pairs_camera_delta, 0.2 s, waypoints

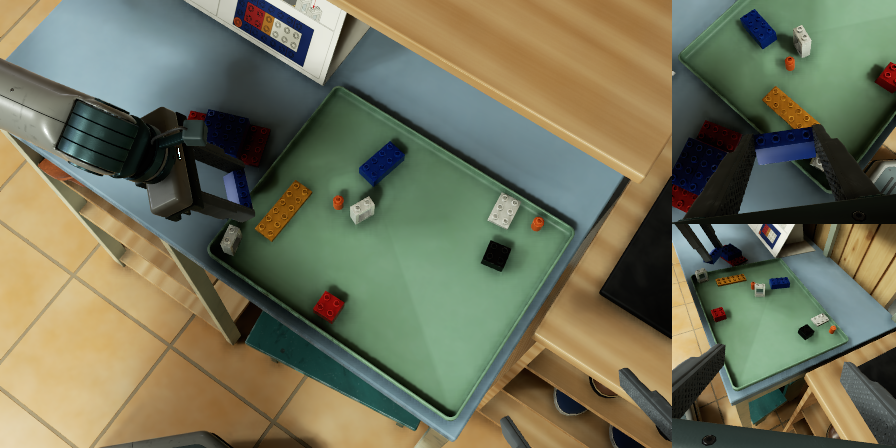R 248 193 879, -27 -44 86, 93 -35 11, 128. L -134 -47 1139, 50 19 85, 23 91 -34, 62. Camera 1140, -2 -35 -94

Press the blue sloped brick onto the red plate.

R: position x=+0 y=+0 z=+0 rotation rx=-0.1 ry=+0.0 rz=+0.0 | L: position x=-34 y=-52 z=+18 rotation rx=+0.5 ry=+4.2 rz=+9.7 grip=-10
